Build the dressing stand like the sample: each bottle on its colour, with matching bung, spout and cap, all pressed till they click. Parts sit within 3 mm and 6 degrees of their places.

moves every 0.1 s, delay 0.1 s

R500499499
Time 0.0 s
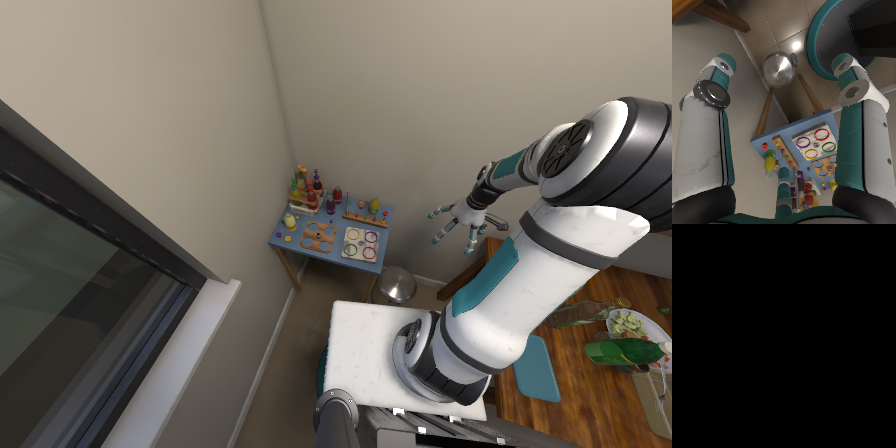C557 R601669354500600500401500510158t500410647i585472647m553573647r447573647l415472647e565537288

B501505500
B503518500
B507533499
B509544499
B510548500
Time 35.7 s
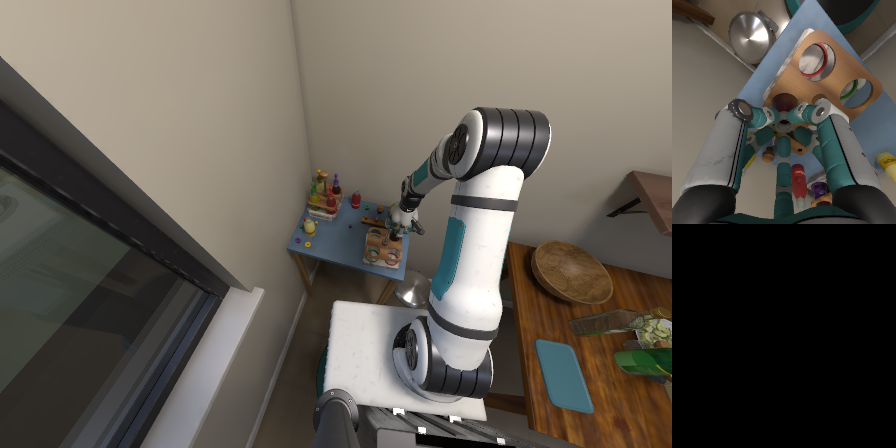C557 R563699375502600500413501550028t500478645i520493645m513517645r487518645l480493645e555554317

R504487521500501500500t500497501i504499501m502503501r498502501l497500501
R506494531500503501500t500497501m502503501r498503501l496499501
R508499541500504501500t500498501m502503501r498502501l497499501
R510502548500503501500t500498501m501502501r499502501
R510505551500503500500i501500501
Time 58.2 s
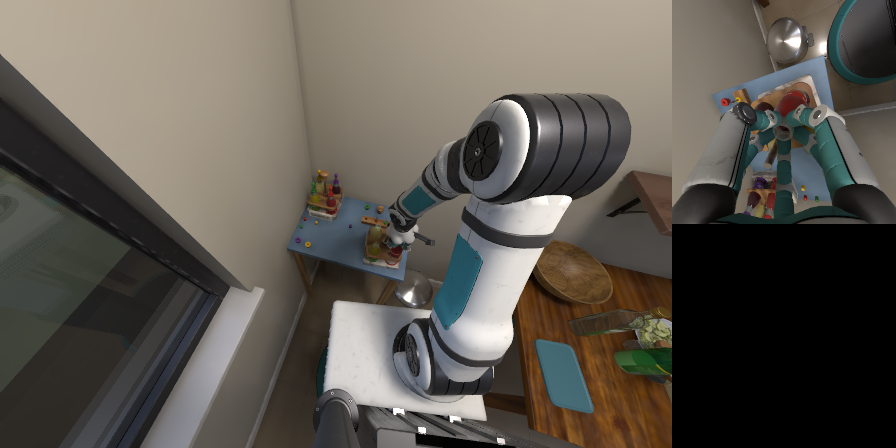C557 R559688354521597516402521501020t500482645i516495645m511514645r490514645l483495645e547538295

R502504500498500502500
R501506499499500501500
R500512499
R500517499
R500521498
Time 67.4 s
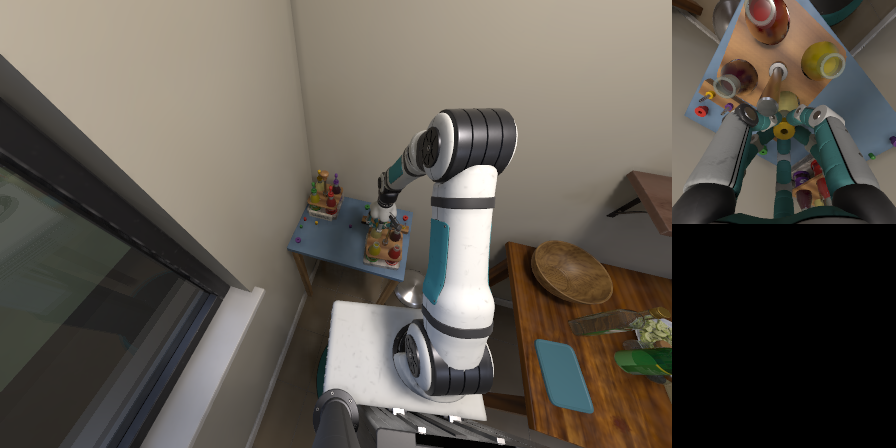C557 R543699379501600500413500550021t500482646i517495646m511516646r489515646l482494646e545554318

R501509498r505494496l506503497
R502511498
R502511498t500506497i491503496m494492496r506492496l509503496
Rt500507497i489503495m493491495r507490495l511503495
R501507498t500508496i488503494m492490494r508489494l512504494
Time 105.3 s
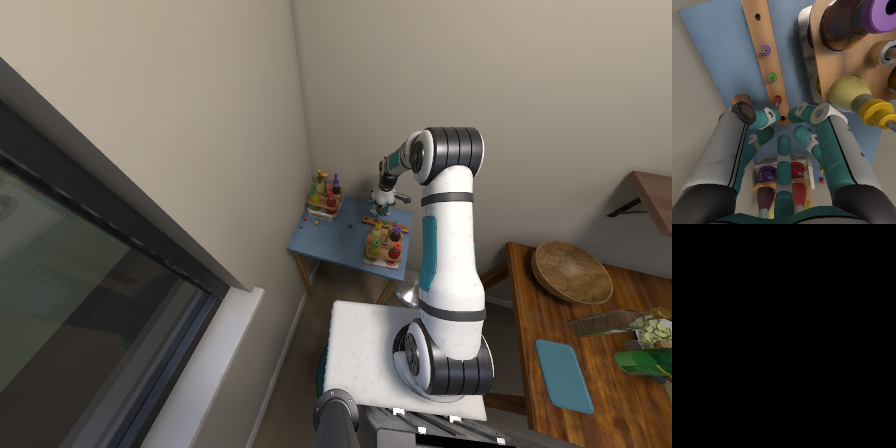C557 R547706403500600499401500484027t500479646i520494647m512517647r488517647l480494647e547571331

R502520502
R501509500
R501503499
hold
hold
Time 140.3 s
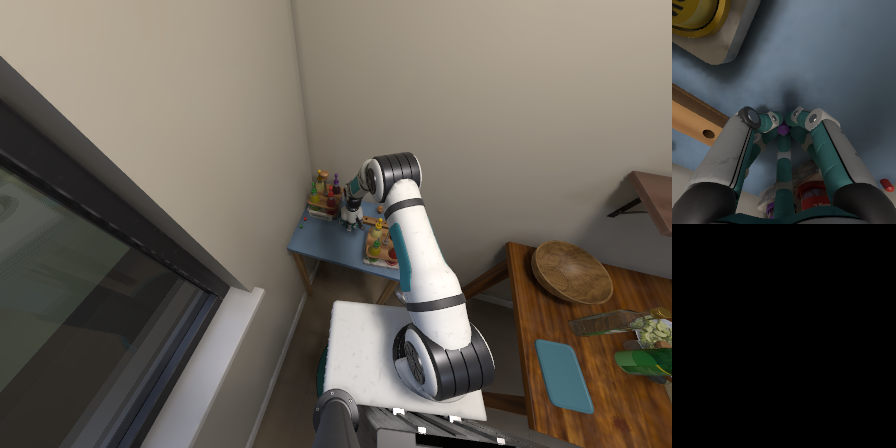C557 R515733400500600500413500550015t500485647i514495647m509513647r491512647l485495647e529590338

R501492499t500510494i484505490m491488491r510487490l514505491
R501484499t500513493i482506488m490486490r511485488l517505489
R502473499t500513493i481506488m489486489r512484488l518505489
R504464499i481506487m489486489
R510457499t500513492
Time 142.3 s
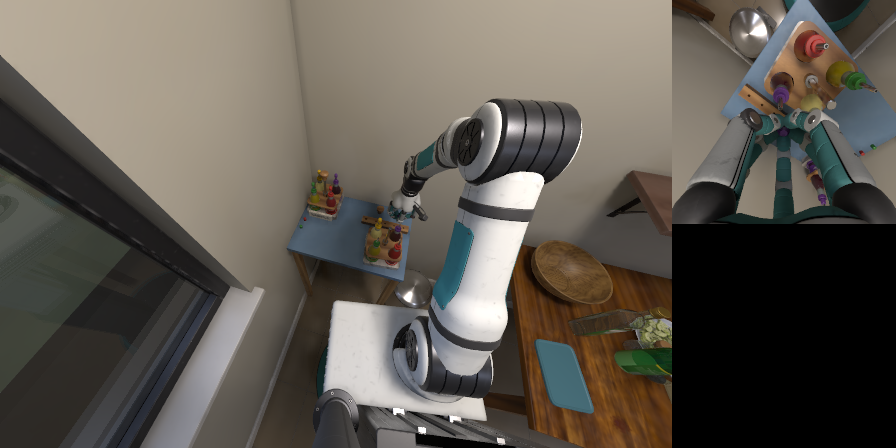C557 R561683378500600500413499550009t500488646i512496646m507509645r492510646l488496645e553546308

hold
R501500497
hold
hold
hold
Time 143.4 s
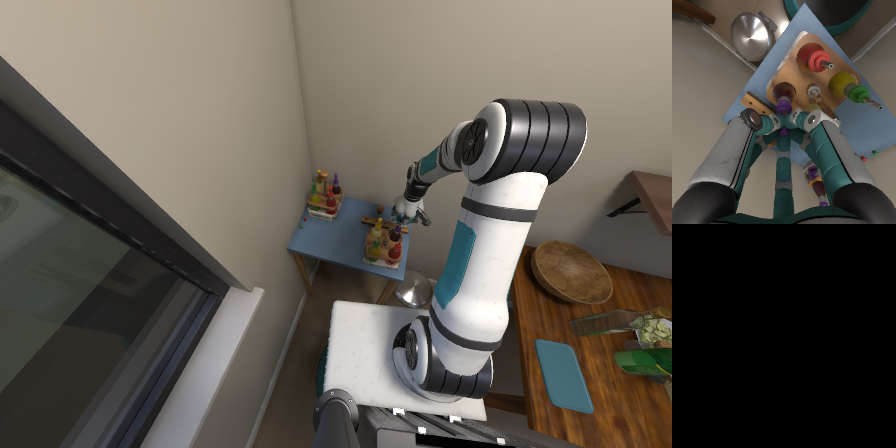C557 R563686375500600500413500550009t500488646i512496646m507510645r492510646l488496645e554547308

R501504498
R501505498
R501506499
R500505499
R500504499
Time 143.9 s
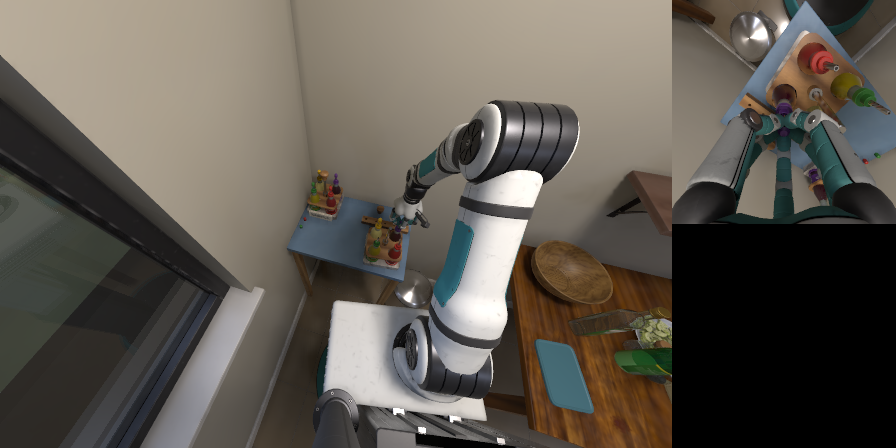C557 R563689375500600500413500550009t500488645i512496646m507510645r493510646l488496645e554548310

hold
R501504499
hold
R501503498
R501502498t500509495i487504493m493491494r509490493l512502493
R501499498t500502499i497501499m498498499r502498499l503501499
R501497499t500499500i501500500m500501500r500501500l499500500
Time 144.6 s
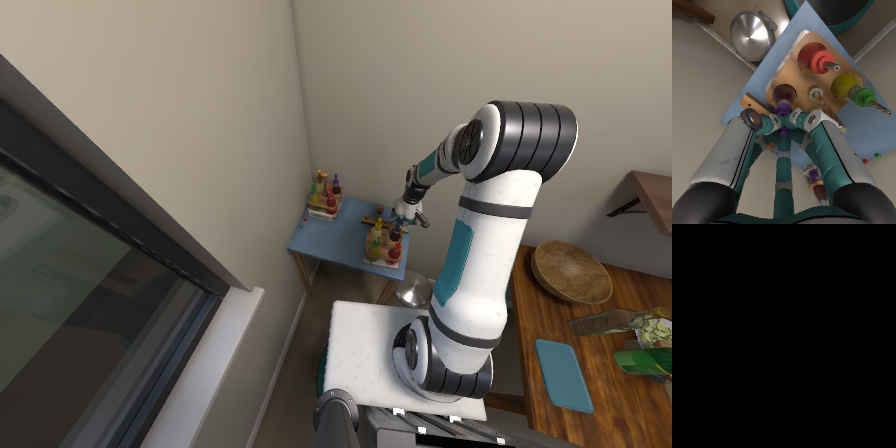C557 R563689376500600500413500550009t500488646i512496646m507510645r492510646l488496645e554548311

hold
Rt500500499i500500499m500500499r500500499l500499499
R500498498t500499499i500500499m500500499r500500499l500499499
R500495498t500497499i503499499m502503499r498503499l497498499
R501489499t500493500i506498500m504505500r496506500l493498500
R500484499t500494501m504505501l494498501
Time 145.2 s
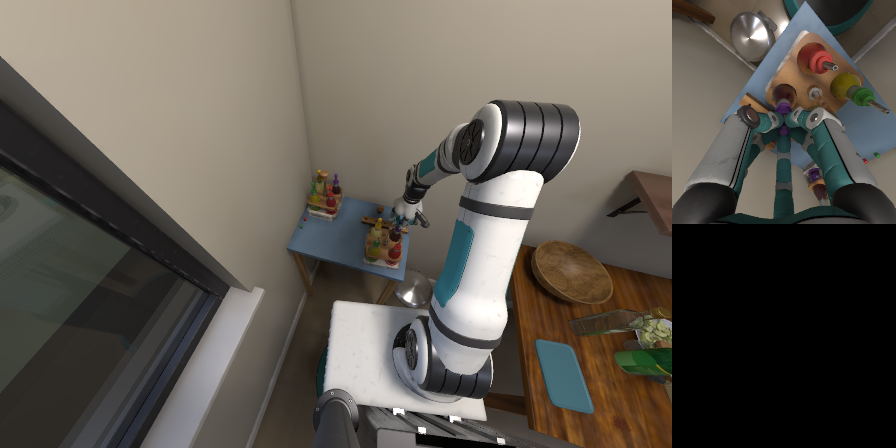C557 R563688375500600500413500550015t500485645i514496646m509512645r491512646l485495645e554548310

R496483500
R489484501500500501500t500499501i502499501m501502501r499501501l499500501
R480487504501500503500
R471490506502499505500l500500501
R463494508503499506500
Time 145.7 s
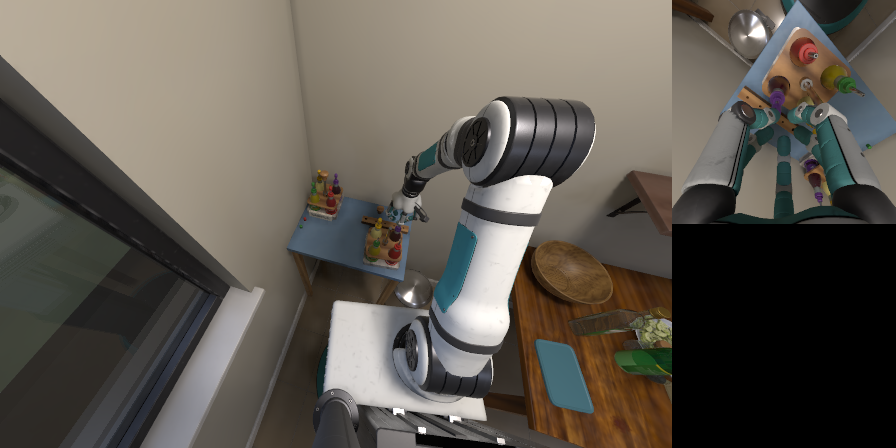C557 R558680376498600501413498550027t500479646i520493646m512517646r487517647l480493646e552544305

R457497509504499507500
R455500509504499507500
R454504509503499507500
R454509510503499508500
R454514510504498508500
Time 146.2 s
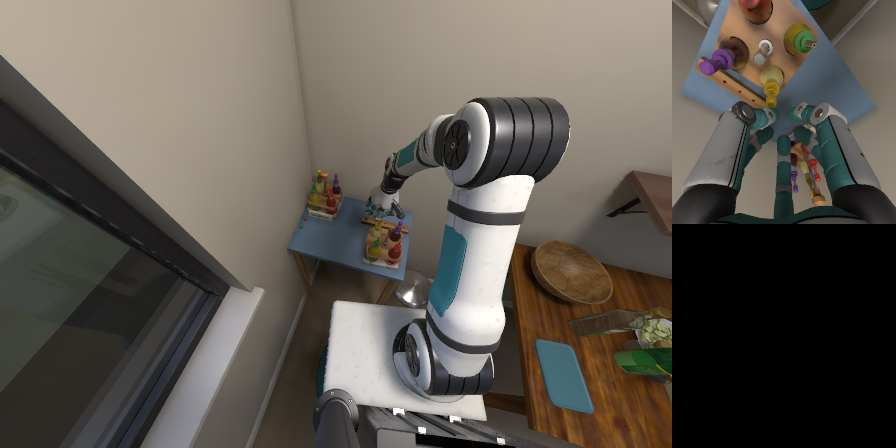C557 R535680382487599506413486548027t500479647i520493647m512517646r487517647l479493647e545545306

R455518509504498508500
R455520509504499508500
R454523510504499508500
R454525510504499507500
R455526510504499507500
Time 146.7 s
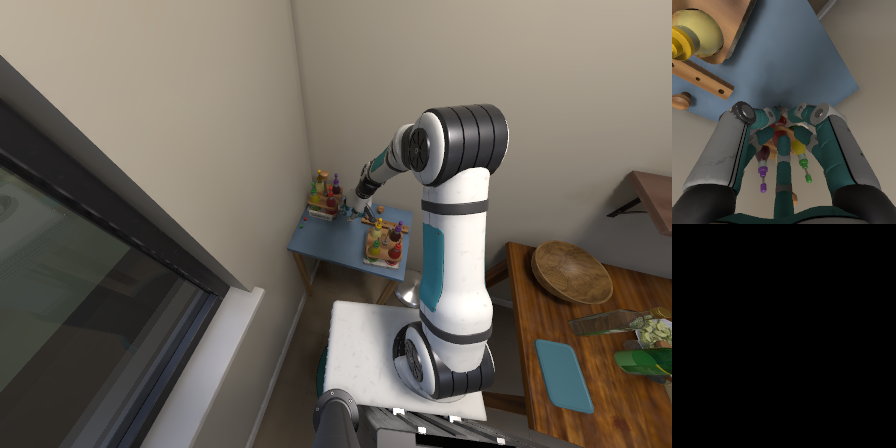C557 R509690387474596512415471544027t500479647i520493647m512517646r487517647l479493647e537552315

R455527509505499508500
R455528509505499508500
R454528510504498508500
R454528510504498508500
R454527510504499507500
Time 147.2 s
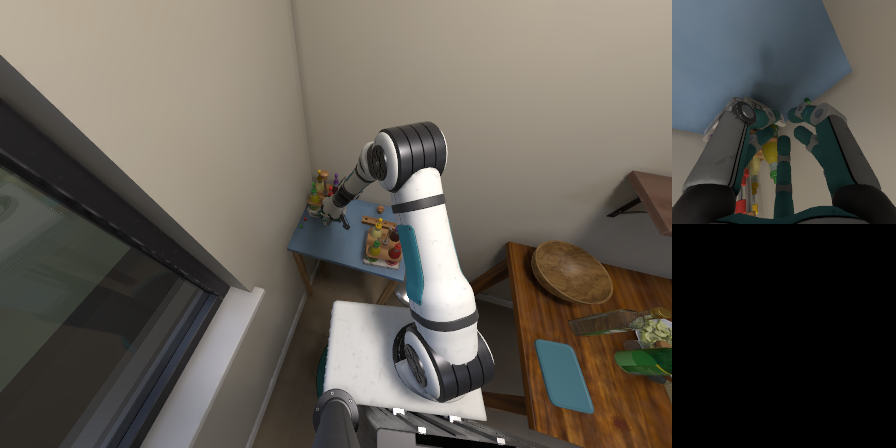C557 R484705393462591517418458540027t500479647i520493647m512517646r487517647l479493647e526566324

R455526510504499507500
R457524509504499507500
R463523508504499507500
R471520507503499505500
R481516504502500504500
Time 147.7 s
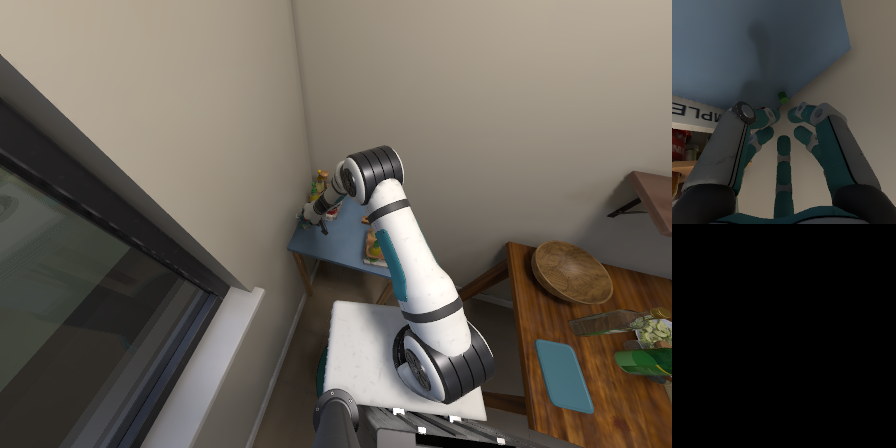C557 R461719398451585521423447535027t500479647i520493647m512517646r487517647l479493647e515582330

R490511502502500503500
R496505500
hold
hold
hold
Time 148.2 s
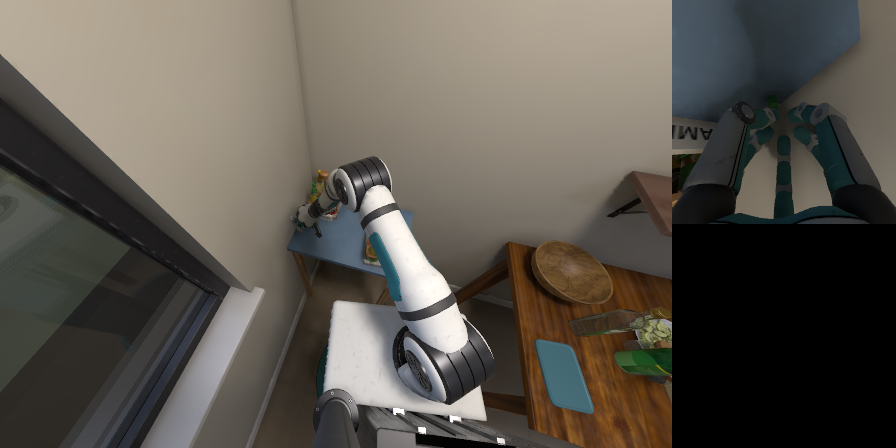C557 R454724400448582523425443533027t500479647i520493647m512517646r487517647l479493647e512589332

hold
hold
hold
R502498499
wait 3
Rt500506500i501500500m498497500r502497500l499500500
Rt500509498
Rt500516491m498497500r502497500
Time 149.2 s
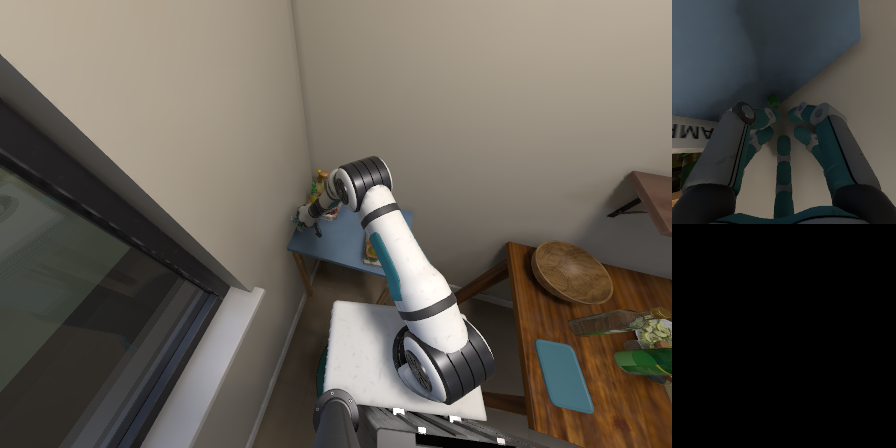C557 R455724400448582523425443533025t500480647i520493647m512517646r488517647l479493647e513589332

Rt500516490m498498500r502498500
Rt500515489
Rt500513489
Rt500512489
Rt500510490
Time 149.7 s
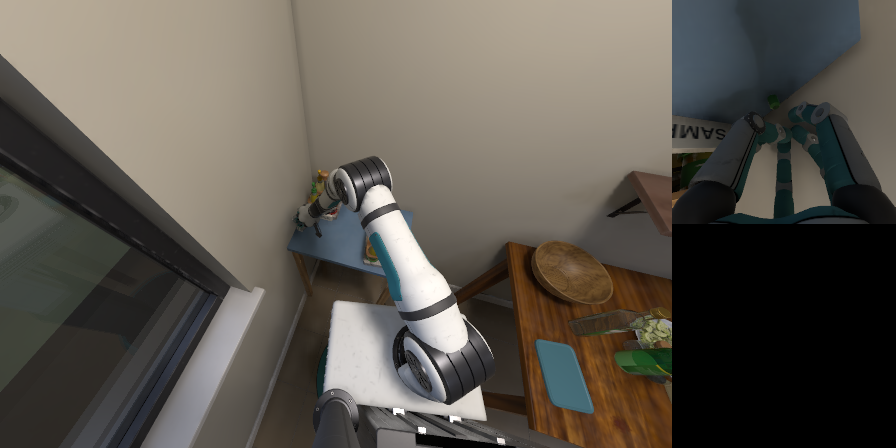C557 R455724400448582523425443533009t500504632i521493647m509514647r490514647l479493647e513589332

Rt500509491
Rt500509485
Rt500509490
Rt500508489
R501500498t500507490
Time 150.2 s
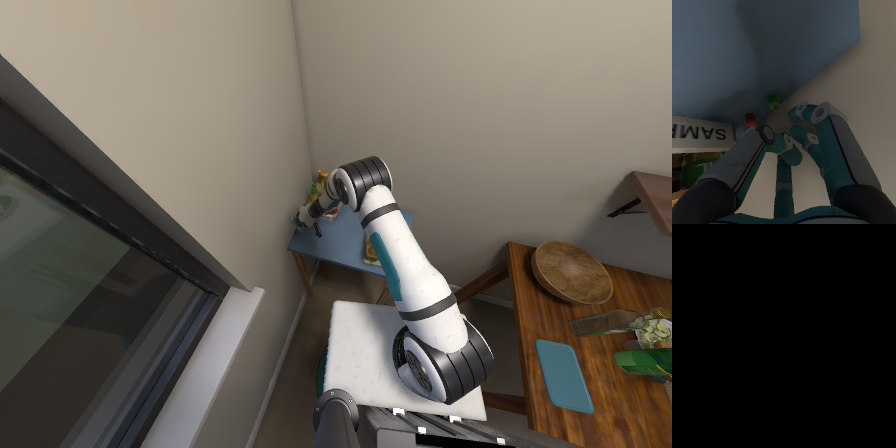C557 R455724400448582523425443533020t500520614i521493647m509513646r490514647l479493647e513589332

R500505498t500504493
R499511498t500502495
R500515498t500501496
R501516498
R501512499t500501497
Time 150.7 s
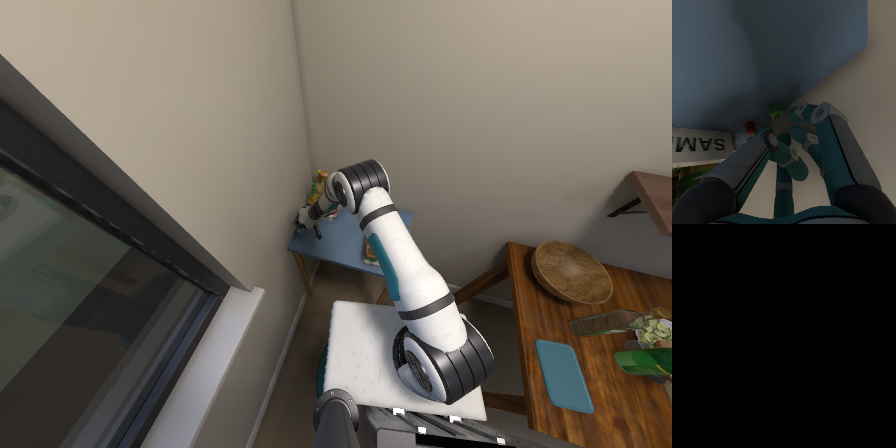C557 R454728399448582523425443534024t500527603i521493647m509513646r490514647l479493647e512593333

R501508499t500501497
R501503499
Rt500500499
Rt500500501
hold
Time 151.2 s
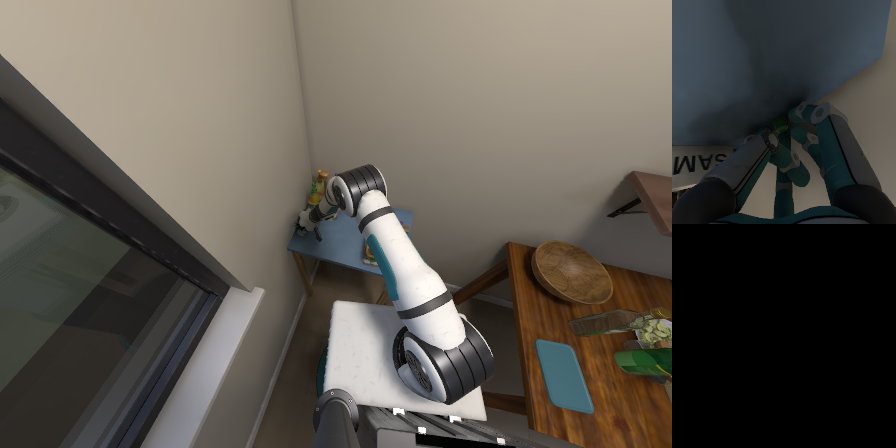C557 R454733400448582523425443533025t500528599i521493647m509513646r490514647l479493647e511596334

Ri496501500l504501500
hold
Rt500500498i496501500
Ri496501500l504501500
Ri496501500l504501500
Ri496501500l504501500
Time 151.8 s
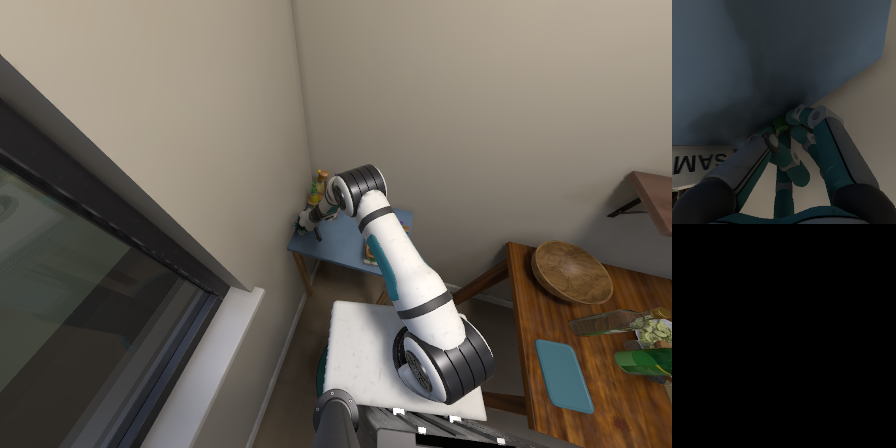C557 R454733400448582523425443533025t500528598i517494647m509513646r490514647l483494647e511596334

Rt500500501i496501500l504501500
Rl503501500
Rt500500502i495502499l504502499
Ri494502498l505502498
Ri493502497l506502497
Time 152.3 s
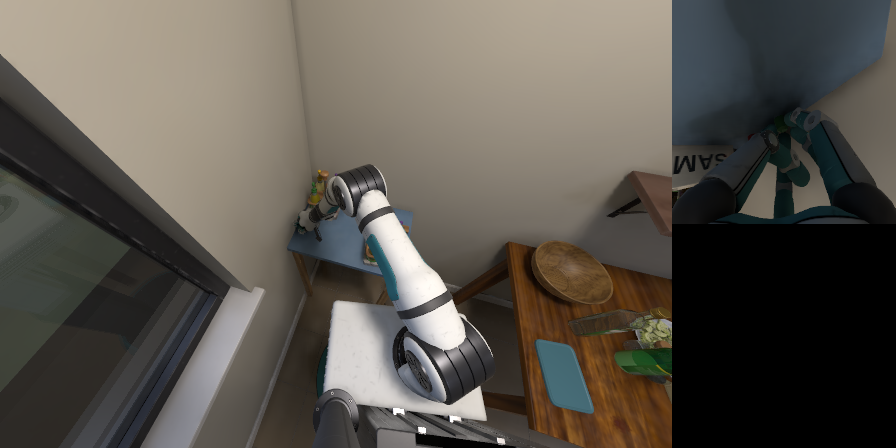C557 R454733400448582523425443533025t500528599i514496648m509513646r490514647l486496648e511596334

Ri493502496l508501497
Rt500500498i494501497l509500496
Ri494499497l509499496
R503496498
R506494497500498500500
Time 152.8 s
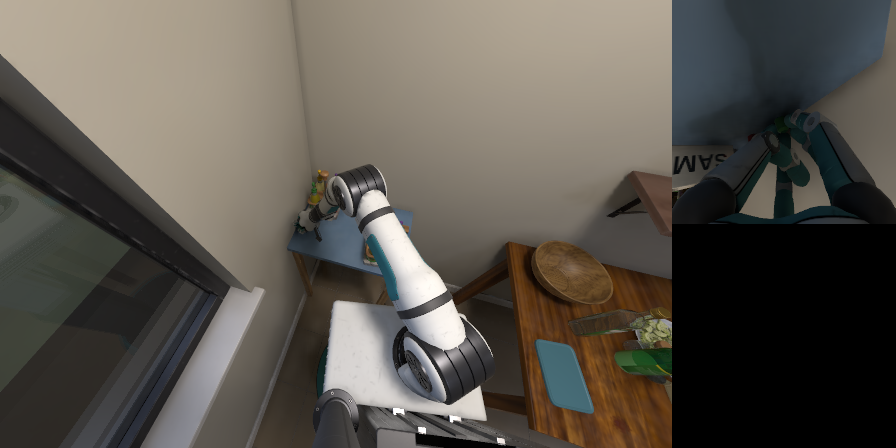C557 R454733400448582523425443533025t500528599i513497648m509513646r490514647l487496648e511596334

R511493496500497500500
R516494495500496500500
R518497495500495500500
R518501495500494500500
R513504496
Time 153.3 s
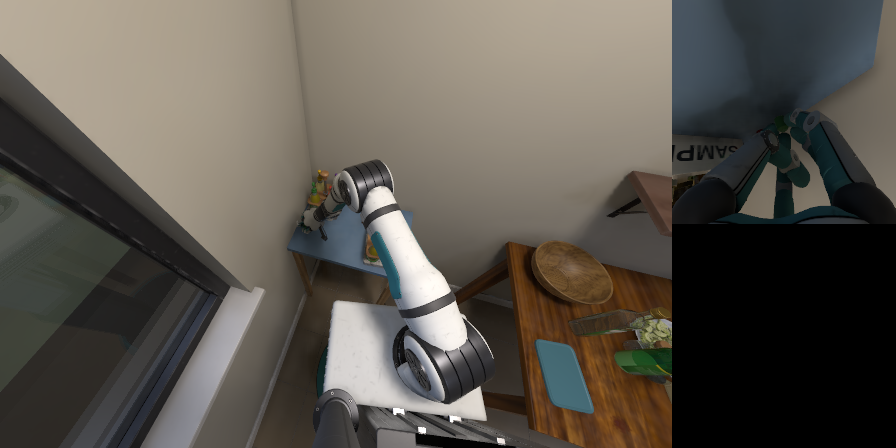C557 R460730398447582520423443529025t500528598i513496648m509513646r490514647l487496648e515593334

R508505497500498500500
R504503498
hold
hold
hold
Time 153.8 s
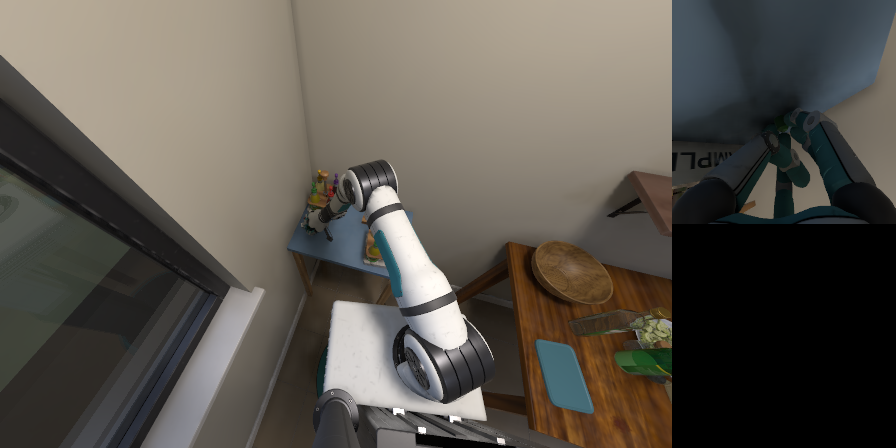C557 R464733397446582518422443526025t500528598i513496648m509513646r490514647l487496648e517594336

Rt500500501i504499500m501501500r499501500l496499500
Rt500500502
Ri504499500
Ri504499500m501501500l496499500
Ri504499500l496499500
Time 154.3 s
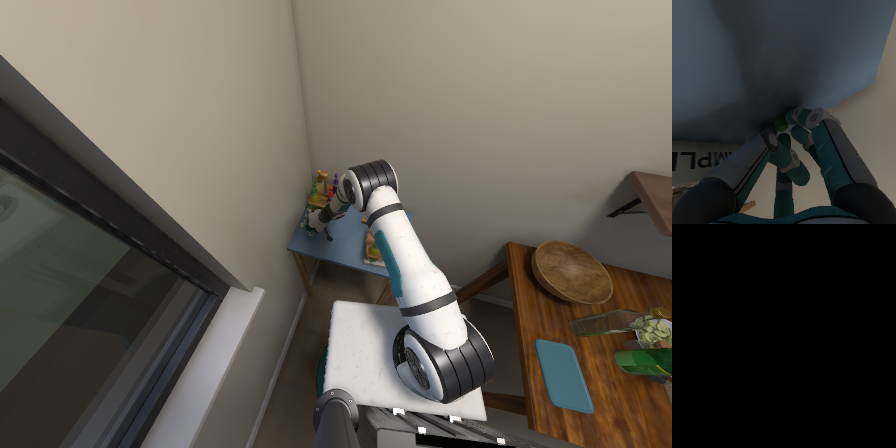C557 R464732397446582518422443526026t500528600i517495648m510514646r490514647l484495648e517594336

Rt500500498i504499500l496499500
Ri504499500l496499500
Ri504499500l496499500
hold
Ri501499499l498499499
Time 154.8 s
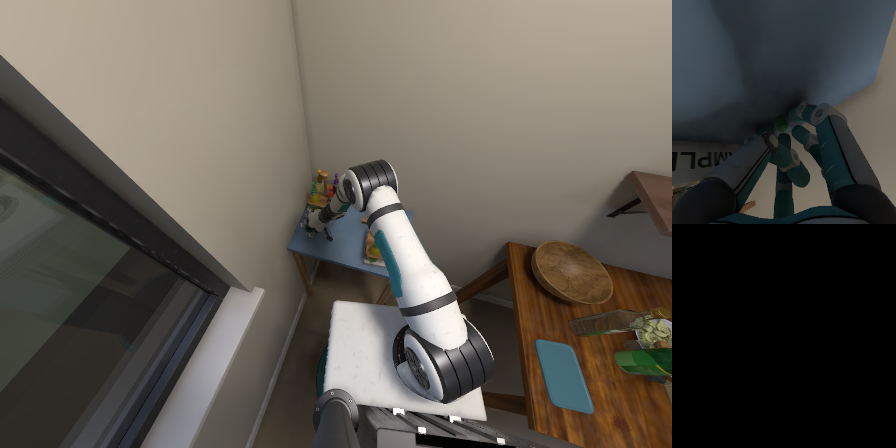C557 R464732397446582518422443526027t500528598i522493648m511515646r490515647l479493647e517594336

Rt500500501
Rt500500502
R501498499
R501492499
R501485499
R501479499t500500498
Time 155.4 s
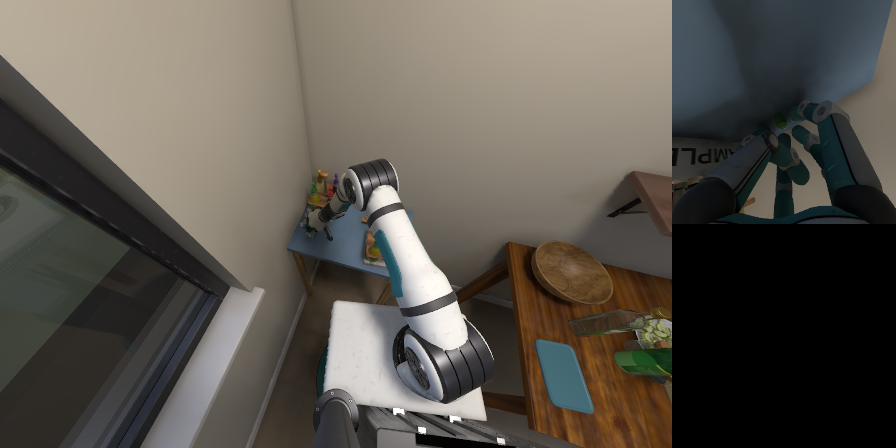C557 R464731397446582518422443526027t500528600i523492647m511515646r490515647l477492646e517593335

R501477498
R500479498
R500485499
R501493499t500500501
R501497499
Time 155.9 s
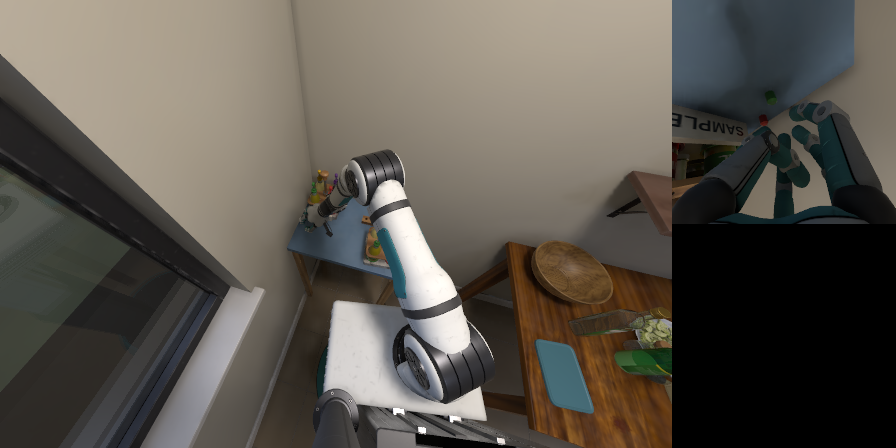C557 R464721397446582518422443526027t500528598i523492647m511515646r490515647l477492646e518585333

Rt500500501
Rt500500501
Rt500489521i493502500m499499500r500499500l507502500
R501500499500499499500t500453546i497501500m502502500r498502500l504501500
R501501499500499498500t500454540i501500500m504505500r496505500l499500500
R500502499498500495500t500463521i507498500m506507500r495508500l493498500
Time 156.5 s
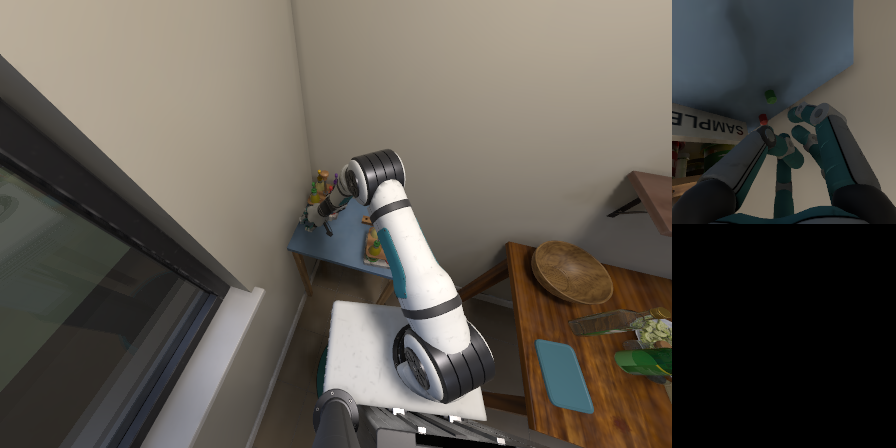C557 R464721397446583517422444526017t500513625i520493647m511515646r489514647l480493647e518585333

R500502499497500492500t500481505m505506500r496507500
R500502499497500489500r497504500
R500502499496500487500t500496500
R499502499496500486500t500498501
R499503500496500486500
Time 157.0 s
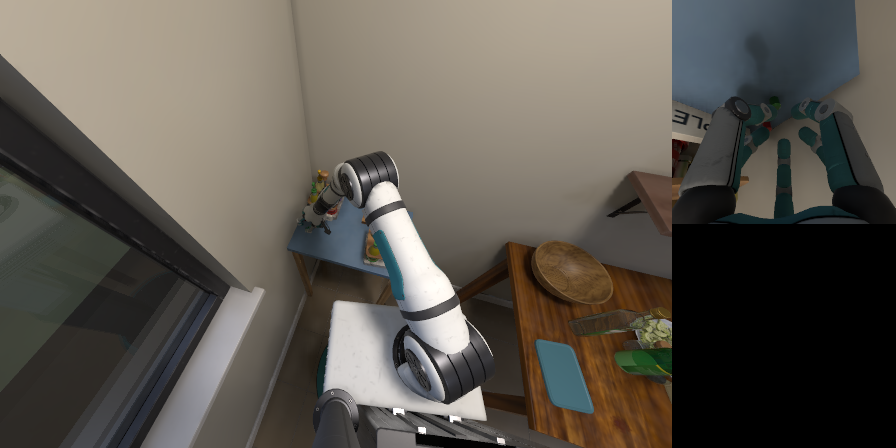C557 R464723397460591512414458528039t500473646i526491647m517522646r484522647l474491647e515586332

R500503500496500486500
R501504499496501486500
R500504499496501486500
R500503499496500487500
R500503499496500488500
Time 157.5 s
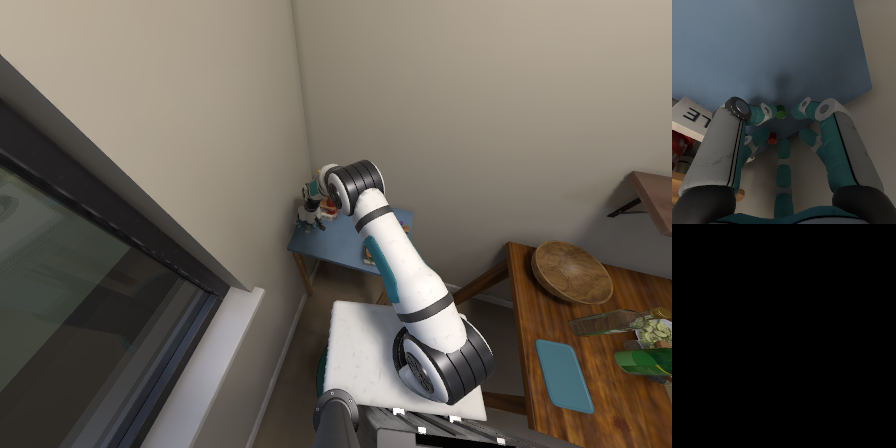C557 R464726397484599505406483530040t500472647i526491647m517522646r483522647l474491647e508591330

R500502499497500490500
R501502499498500493500
R501501499499500496500
hold
hold
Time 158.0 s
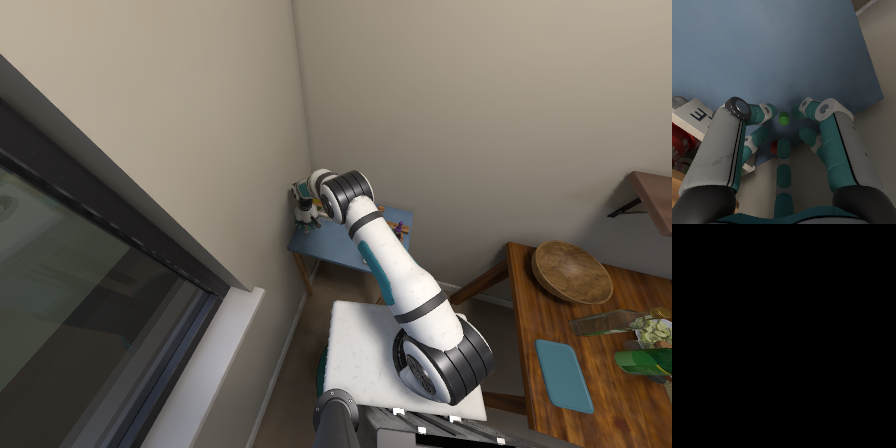C557 R464728397499600500405500531040t500472647i526491647m517522646r483522647l474491647e504598330

hold
R501506499t500504500i496501500m498498500r502497500l503501500
R500512498t500508500i493502500m496495500r504494500l507502500
R501512498t500510500i490503500m494493500r506492500l510503500
R500508499t500511500i489504500m493491500r507491500l511504500
